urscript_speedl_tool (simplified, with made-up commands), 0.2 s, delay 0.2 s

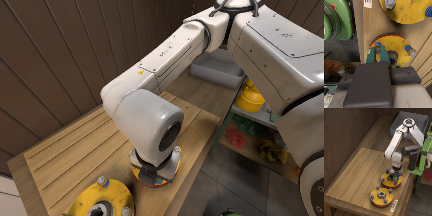R -15 359 108, 0 100 0, -93 0 36, 16. Base. Camera 1305, 0 70 72, 100 0 0

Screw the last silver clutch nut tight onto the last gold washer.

speedl(in_tool([0.000, 0.002, 0.002, 0.00, 0.00, 0.00]), a=5)
rq_move(171)
set_base([0.000, 0.000, 0.00])
